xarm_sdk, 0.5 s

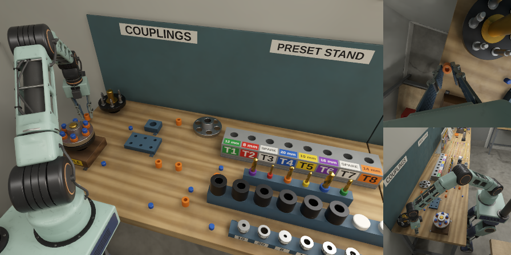R 561 321 46, 5 4 -100, 52 -85 0, 24. Base. Camera -225 -414 797, 72 21 -66, 28 -96 -1
arm.set_servo_cartesian([561.2, 321.2, 45.7, -179.8, -3.8, 31.5])
arm.set_gripper_position(150)
base.move(0.0, 0.0, 0.0)

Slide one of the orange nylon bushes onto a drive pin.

arm.set_servo_cartesian([607.5, 266.6, 119.0, -179.8, -3.7, 31.5])
arm.set_gripper_position(97)
base.move(-0.2, -0.2, 0.0)
